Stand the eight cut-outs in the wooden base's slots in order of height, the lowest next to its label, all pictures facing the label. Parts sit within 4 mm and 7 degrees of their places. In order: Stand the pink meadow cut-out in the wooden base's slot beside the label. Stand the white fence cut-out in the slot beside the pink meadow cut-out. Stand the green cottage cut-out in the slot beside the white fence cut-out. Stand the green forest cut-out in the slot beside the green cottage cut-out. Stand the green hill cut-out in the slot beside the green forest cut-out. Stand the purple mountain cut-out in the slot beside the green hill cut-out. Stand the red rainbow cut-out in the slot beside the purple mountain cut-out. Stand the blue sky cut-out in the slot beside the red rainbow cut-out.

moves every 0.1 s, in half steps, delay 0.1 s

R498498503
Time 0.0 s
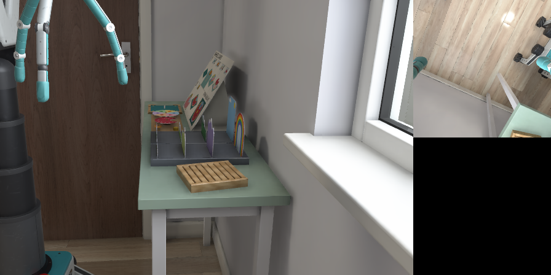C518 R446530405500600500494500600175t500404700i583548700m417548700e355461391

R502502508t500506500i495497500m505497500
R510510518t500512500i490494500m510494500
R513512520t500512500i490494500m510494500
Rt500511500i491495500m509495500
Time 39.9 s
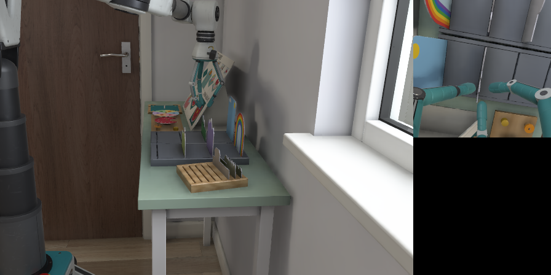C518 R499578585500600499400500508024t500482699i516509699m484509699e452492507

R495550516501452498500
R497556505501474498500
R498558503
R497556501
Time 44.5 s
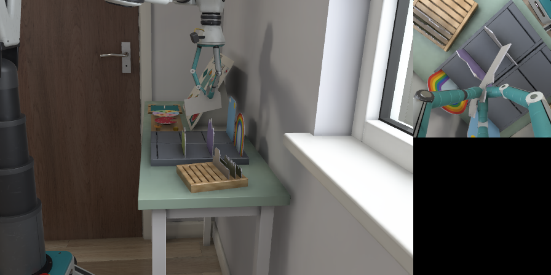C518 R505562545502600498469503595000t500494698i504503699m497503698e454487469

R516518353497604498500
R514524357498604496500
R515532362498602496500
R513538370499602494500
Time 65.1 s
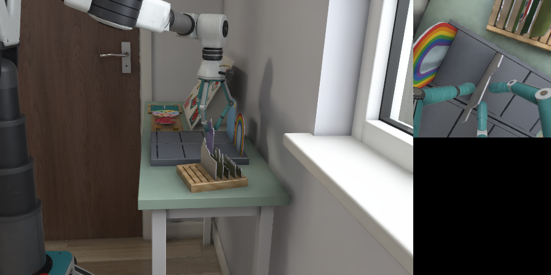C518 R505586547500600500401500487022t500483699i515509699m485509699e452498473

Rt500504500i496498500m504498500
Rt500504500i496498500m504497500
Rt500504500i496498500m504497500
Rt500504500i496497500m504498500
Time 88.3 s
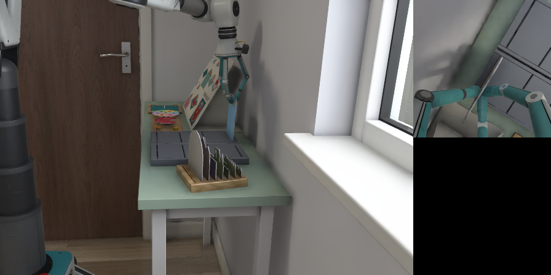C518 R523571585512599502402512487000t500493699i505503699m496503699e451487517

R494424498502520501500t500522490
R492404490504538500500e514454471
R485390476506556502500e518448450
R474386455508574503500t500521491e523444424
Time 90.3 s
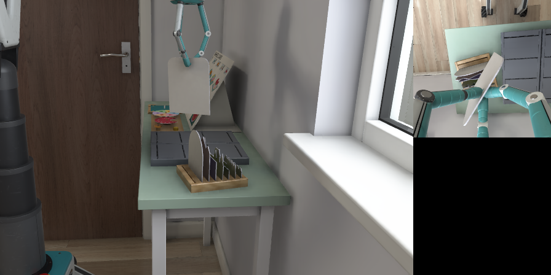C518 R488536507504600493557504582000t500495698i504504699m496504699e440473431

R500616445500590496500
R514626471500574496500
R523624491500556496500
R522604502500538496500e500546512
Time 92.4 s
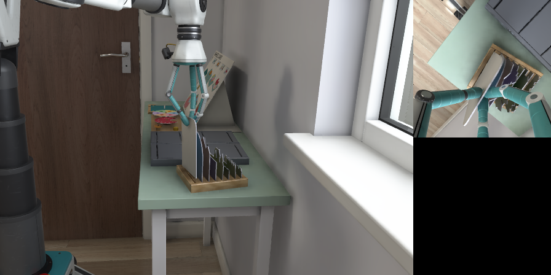C518 R491570499502600491594501534000t500495698i504504699m496504699e437488430

R495508511
R493506510503500499500
R497508501507500500500
R502508489512500503500
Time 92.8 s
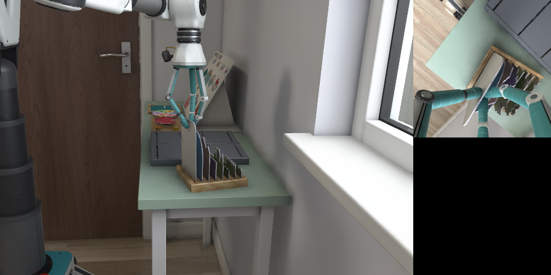C518 R491572500502600493594500534000t500495698i504504699m496504699e436489430

R505510482514500504500
R505508482512500503500
R502508489
R498506496
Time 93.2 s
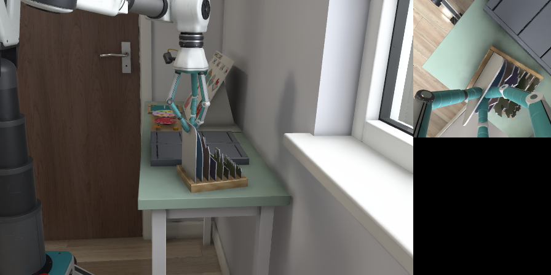C518 R492574497500600500594500534000t500495698i504504699m496504699e434490427

hold
R497500501
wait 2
Rt500511496i487492494m513491494
Rt500499500i500500501m500500501
Ri501500500m499500500
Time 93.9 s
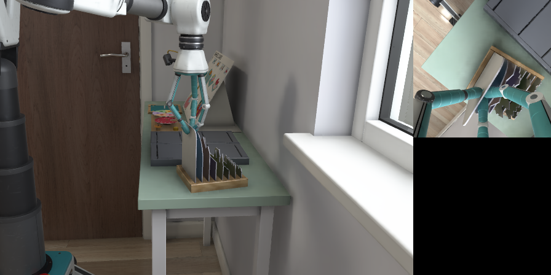C518 R492574497500600500594500534000t500493699i505504699m496504700e433490427

Rt500499500i501501500m499501500
Rt500499499i501501499m499501499
Rt500498499i502501499m498501499
Rt500491500i508503500m492504500
Rt500487501i511505500m488505500
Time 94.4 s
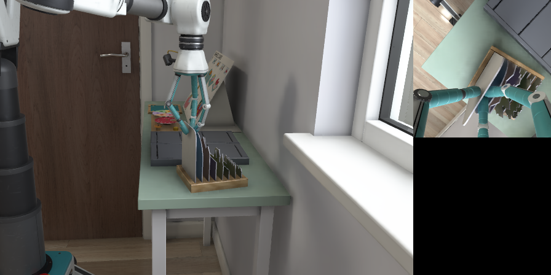C518 R492574497500600500594500534006t500490698i507506699m493506699e433490427

Rt500491501
Ri505502500
Rt500499500
hold
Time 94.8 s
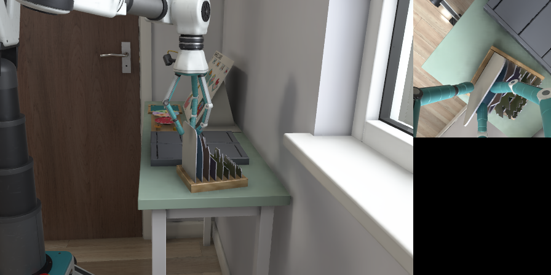C518 R492574497500600500594500534029t500479699i517510699m482511699e433490427

R498492503
R498482503
R498468503
R497454501
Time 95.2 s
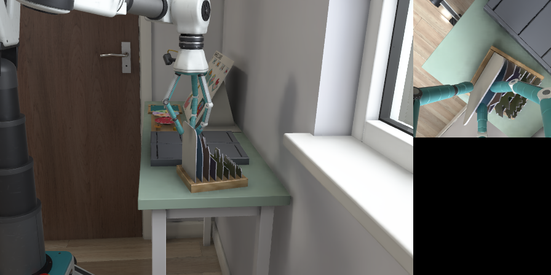C518 R492573497500600500594500534029t500479699i518510699m482511699e433490426

R491440503
R477424506
R466420512
R464422512e494464484
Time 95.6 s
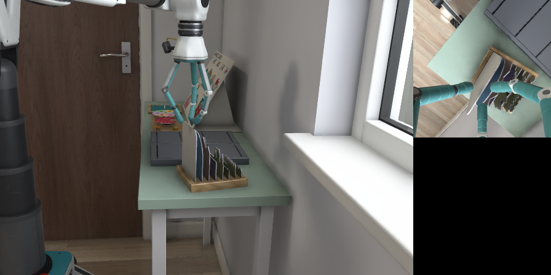C518 R490563497501600500594499534029t500479699i518510699m482511699e433485425

R467434510
R476450508
R483466508
R490482505
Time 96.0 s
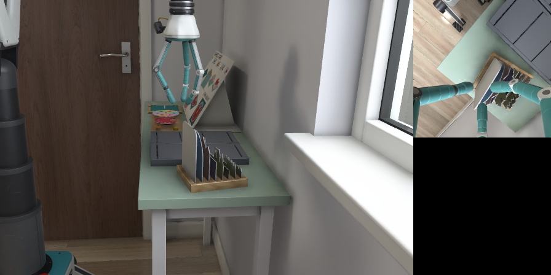C518 R485553499501600500594499534029t500479699i518510699m482511699e432481423

hold
hold
hold
hold
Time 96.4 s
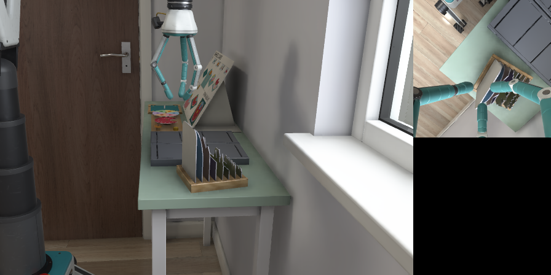C518 R484552499500600500594500534029t500479699i518510699m482511699e432481423

hold
hold
hold
hold
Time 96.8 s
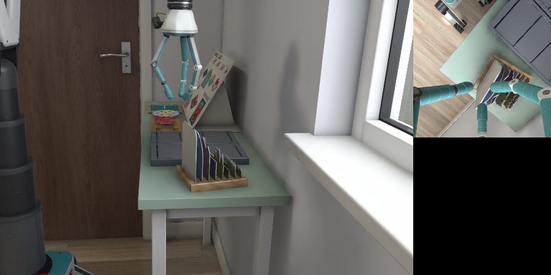C518 R484552499500600500594500534029t500479699i518510699m482511699e432481423

hold
hold
hold
hold
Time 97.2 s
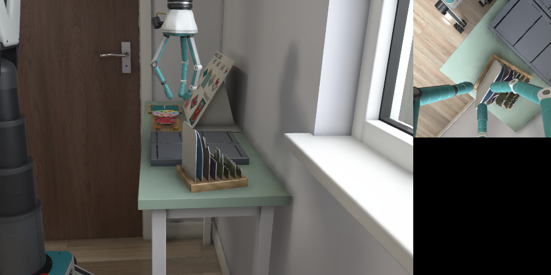C518 R484552499500600500594500534029t500479699i518510699m482511699e433481423

done
